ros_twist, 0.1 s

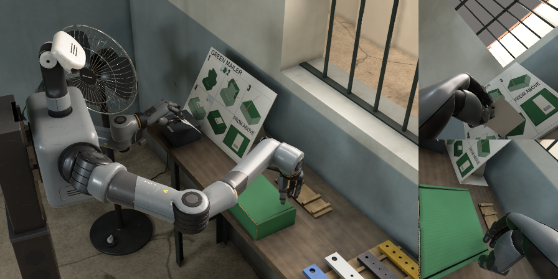R 663 -241 132, -11 -13 -99, 65 74 -17, 25, tips 17 26 123, 25 67 125, 6 67 125, -14 68 121. L 469 234 167, 79 14 -59, -58 -11 -80, 0, tips 16 -41 123, 24 -54 124, 6 -53 124, -13 -50 120. Base. Camera -28 -1464 1414, 27 75 -61, 94 -35 -1

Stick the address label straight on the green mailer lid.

right_twist: {linear: {x: 0.000, y: 0.000, z: 0.000}, angular: {x: 0.00, y: 0.00, z: 0.00}}
right_gripper: {position: 0.025}
right_thumb: {thumb_x: 0.000, thumb_y: 0.000, thumb_z: 0.000}
right_index: {index_x: 0.000, index_y: 0.000, index_z: 0.000}
right_middle: {middle_x: 0.000, middle_y: 0.000, middle_z: 0.000}
right_ring: {ring_x: 0.000, ring_y: 0.000, ring_z: 0.000}
left_twist: {linear: {x: 0.069, y: -0.222, z: 0.007}, angular: {x: 0.00, y: 0.00, z: 0.00}}
left_gripper: {position: 0.000}
left_thumb: {thumb_x: 0.000, thumb_y: 0.000, thumb_z: 0.000}
left_index: {index_x: 0.000, index_y: 0.000, index_z: 0.000}
left_middle: {middle_x: 0.000, middle_y: 0.000, middle_z: 0.000}
left_ring: {ring_x: 0.000, ring_y: 0.000, ring_z: 0.000}
cmd_vel: {linear: {x: 0.000, y: 0.000}, angular: {z: 0.00}}
